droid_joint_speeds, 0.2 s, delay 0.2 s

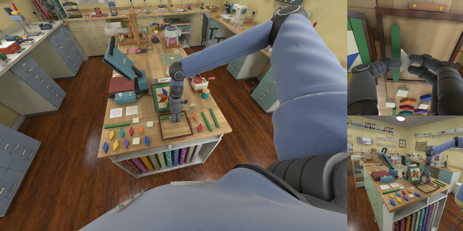R joints 99 35 -118 122 -63 -5 -7, 610 -125 42, 0 7 -100, -100 0 0, 15, tips 0 -20 159, 15 18 160, -15 17 160. Torso joints 765. Base. Head -12 52. Camera 130 -22 713, 59 -13 -80, -22 -98 0

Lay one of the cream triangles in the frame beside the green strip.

[-0.05, -0.01, -0.01, -0.04, 0.02, -0.04, -0.03, 1.00, 0.000, 0.000, 0.000, 0.000, 0.000, 0.000, 0.000, 0.000, 0.000, 0.000, 0.000, 0.000, 0.00, 0.00, 0.00]
